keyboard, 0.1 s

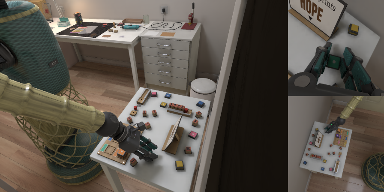R -36 624 389, 61 80 -2, -2 -1 -100, 32. Base. Camera 1427, -6 64 77, 100 10 0

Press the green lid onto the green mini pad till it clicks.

> x13
